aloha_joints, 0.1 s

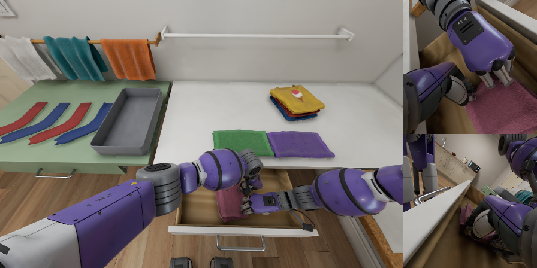R joints 83 51 -141 86 26 39 10, 261 -181 704, 0 36 -93, 1 93 36, 3, tips 15 36 124, 21 54 127, 8 54 127, -13 49 122. L joints 63 -13 -86 51 50 -59 -23, 348 -181 705, 0 36 -93, 0 93 36, 2, tips 17 -35 124, 22 -52 126, 9 -52 126, -13 -47 122. Torso joints 474. Base. Head 0 52. Camera 141 0 1356, 62 0 -78, 0 -100 0
[1.101, -0.230, -1.497, 0.898, 0.872, -1.034, -0.398, 0.02, 0.017, -0.035, 0.124, 0.022, -0.052, 0.126, 0.009, -0.052, 0.126, -0.013, -0.047, 0.122, 1.447, 0.884, -2.462, 1.493, 0.459, 0.677, 0.179, 0.03, 0.015, 0.036, 0.124, 0.021, 0.054, 0.127, 0.008, 0.054, 0.127, -0.013, 0.049, 0.122, 0.474, 0.000, 0.000, 0.000, 0.000, 0.902]

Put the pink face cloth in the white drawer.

[1.101, -0.247, -1.495, 0.876, 0.872, -1.031, -0.404, 0.00, 0.020, -0.075, 0.103, 0.018, -0.026, 0.113, 0.005, -0.039, 0.119, -0.013, -0.048, 0.122, 1.447, 0.897, -2.458, 1.492, 0.440, 0.674, 0.189, 0.00, 0.020, 0.075, 0.104, 0.018, 0.027, 0.113, 0.005, 0.039, 0.119, -0.013, 0.047, 0.121, 0.474, 0.000, 0.000, 0.000, 0.000, 0.903]
